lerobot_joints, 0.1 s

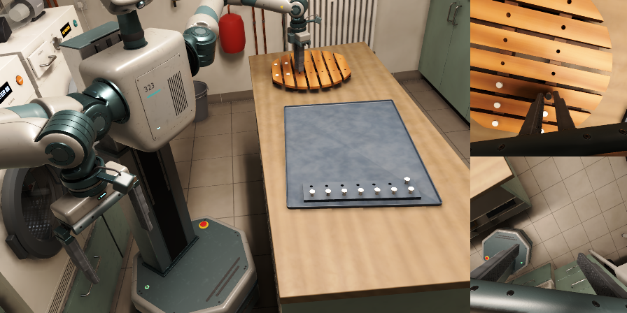R joints -5 113 17 124 -65 87 -143, 403 -450 243, 0 0 -100, 0 -100 0, 128. L joints 73 122 -86 109 -84 76 38, 193 726 65, 1 -1 -100, 79 -62 1, 21. Torso joints 672. Base. Camera 901 -672 791, -51 62 -60, 82 56 -12
{"right_j1.pos": -4.8, "right_j2.pos": 112.6, "right_j3.pos": 16.9, "right_j4.pos": 123.6, "right_j5.pos": -64.8, "right_j6.pos": 86.8, "right_j7.pos": -142.8, "right_grip.pos": 100, "left_j1.pos": 72.5, "left_j2.pos": 122.2, "left_j3.pos": -86.2, "left_j4.pos": 109.1, "left_j5.pos": -84.3, "left_j6.pos": 76.3, "left_j7.pos": 38.5, "left_grip.pos": 17, "t1.pos": 671.8, "forward.pos": 0.0, "left.pos": 0.0, "turn_left.pos": 0.0}

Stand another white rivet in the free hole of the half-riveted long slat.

{"right_j1.pos": -4.8, "right_j2.pos": 112.6, "right_j3.pos": 16.9, "right_j4.pos": 123.6, "right_j5.pos": -64.8, "right_j6.pos": 86.8, "right_j7.pos": -142.8, "right_grip.pos": 100, "left_j1.pos": 72.8, "left_j2.pos": 122.2, "left_j3.pos": -85.4, "left_j4.pos": 109.0, "left_j5.pos": -84.1, "left_j6.pos": 77.3, "left_j7.pos": 38.5, "left_grip.pos": 8, "t1.pos": 671.7, "forward.pos": 0.0, "left.pos": 0.1, "turn_left.pos": 0.0}
